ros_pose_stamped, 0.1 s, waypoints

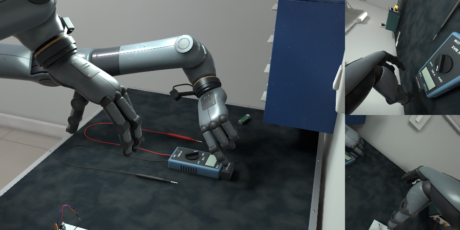R 623 97 219, 0 0 -100, 100 0 0, 96, tips 17 -13 122, 29 106 124, 6 107 125, -18 107 121. L 785 359 70, 58 -1 -81, -15 98 -11, 41, tips 17 -7 124, 27 -85 125, 6 -44 75, -13 -40 67. Camera 934 -429 559, -30 84 -45, 94 34 1
right_pose: {position: {x: 0.6234, y: 0.0967, z: 0.2192}, orientation: {x: 0.707, y: 0.707, z: 0.000, w: 0.000}}
right_gripper: {position: 0.0960}
right_thumb: {thumb_x: 0.0168, thumb_y: -0.0127, thumb_z: 0.1219}
right_index: {index_x: 0.0291, index_y: 0.1059, index_z: 0.1235}
right_middle: {middle_x: 0.0056, middle_y: 0.1070, middle_z: 0.1246}
right_ring: {ring_x: -0.0180, ring_y: 0.1068, ring_z: 0.1211}
left_pose: {position: {x: 0.7847, y: 0.3585, z: 0.0700}, orientation: {x: -0.087, y: 0.948, z: -0.031, w: 0.303}}
left_gripper: {position: 0.0406}
left_thumb: {thumb_x: 0.0170, thumb_y: -0.0073, thumb_z: 0.1237}
left_index: {index_x: 0.0270, index_y: -0.0850, index_z: 0.1250}
left_middle: {middle_x: 0.0056, middle_y: -0.0439, middle_z: 0.0749}
left_ring: {ring_x: -0.0131, ring_y: -0.0402, ring_z: 0.0668}

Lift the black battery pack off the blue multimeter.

right_pose: {position: {x: 0.6238, y: 0.0961, z: 0.2189}, orientation: {x: 0.707, y: 0.707, z: 0.000, w: 0.000}}
left_pose: {position: {x: 0.7892, y: 0.3574, z: 0.0478}, orientation: {x: -0.094, y: 0.948, z: -0.028, w: 0.302}}
left_gripper: {position: 0.0412}
left_thumb: {thumb_x: 0.0170, thumb_y: -0.0070, thumb_z: 0.1237}
left_index: {index_x: 0.0272, index_y: -0.0858, index_z: 0.1251}
left_middle: {middle_x: 0.0056, middle_y: -0.0439, middle_z: 0.0756}
left_ring: {ring_x: -0.0131, ring_y: -0.0402, ring_z: 0.0675}
